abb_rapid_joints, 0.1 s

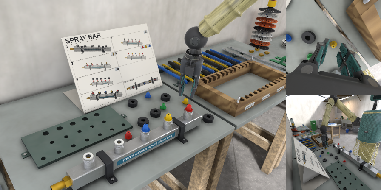R joints 139 27 8 108 -43 -40 94, 706 -349 66, -1 0 -100, -94 -34 1, 34. Torso joints 634. Base. Camera 273 530 613, 52 -68 -52, -77 -63 6
MoveAbsJ [139.4,27.4,8.1,107.5,-43.4,-40.1,94.2], vmax, fine, tool0;
g_MoveTo 34.5;
Set_torso [634.0];
Set_base [0.0,0.0,0.0];

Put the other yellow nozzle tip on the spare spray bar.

MoveAbsJ [138.8,27.2,7.9,107.6,-43.5,-39.3,94.3], vmax, fine, tool0;
